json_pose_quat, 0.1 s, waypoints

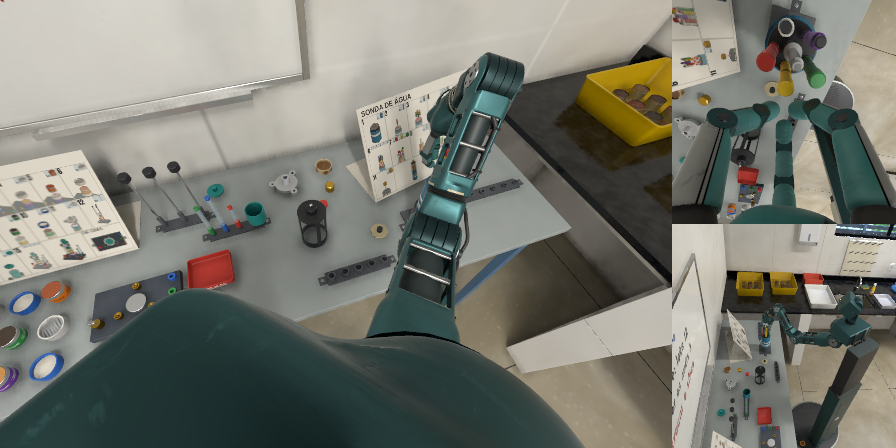R 598 206 1113, 0 0 -100, -70 -72 0, 12, tips 0 -14 152, 12 7 152, -12 7 152. Base. Head 43 57. Camera 81 47 1593, 40 37 -84, 68 -74 0
{"arm": {"position": [0.598, 0.206, 1.113], "rotation": [0.001, -0.927, 0.376, 0.000], "gripper": 0.012, "thumb": [0.000, -0.014, 0.152], "index": [0.012, 0.007, 0.152], "middle": [-0.012, 0.007, 0.152]}, "base": [0.000, 0.000, 0.000], "head": [0.743, 0.999]}

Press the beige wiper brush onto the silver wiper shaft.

{"arm": {"position": [0.556, 0.237, 1.060], "rotation": [0.000, -0.935, 0.355, 0.001], "index": [0.013, 0.007, 0.152]}, "head": [0.734, 0.999]}
